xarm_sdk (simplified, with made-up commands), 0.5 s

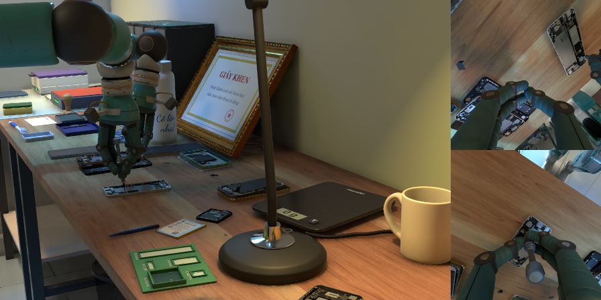R 513 -92 59, 0 0 -100, -52 85 0, 3, tips 0 -9 145, 12 9 146, -12 13 145. L 580 46 54, -29 -12 -95, -70 -65 29, 0, tips 0 6 145, 12 -4 146, -12 -3 146. Base. Camera 172 -1256 391, 43 87 -25, 89 -45 -2
right.set_servo_cartesian([512.7, -91.8, 59.4, -179.9, -0.1, -148.4])
right.set_gripper_position(21)
right.move_thumb(0.0, -9.3, 144.9)
right.move_index(11.5, 8.8, 145.8)
right.move_middle(-11.5, 12.8, 145.3)
left.set_servo_cartesian([580.1, 45.6, 54.5, 163.1, 6.1, -48.7])
left.set_gripper_position(0)
left.move_thumb(0.0, 5.7, 145.1)
left.move_index(11.5, -3.9, 146.2)
left.move_middle(-11.5, -3.2, 146.3)
base.move(0.0, 0.0, 0.0)

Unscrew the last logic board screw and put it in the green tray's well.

right.set_servo_cartesian([512.8, -92.0, 57.3, -179.9, -0.1, -148.4])
right.set_gripper_position(0)
right.move_thumb(0.0, 11.0, 134.0)
right.move_index(11.5, -0.4, 141.9)
right.move_middle(-11.5, -9.1, 134.4)
left.set_servo_cartesian([580.3, 45.6, 54.5, 163.1, 6.1, -48.7])
left.move_thumb(0.0, 3.9, 144.4)
left.move_index(11.5, -2.4, 145.4)
left.move_middle(-11.5, -1.6, 145.9)
base.move(0.2, 0.0, 0.0)
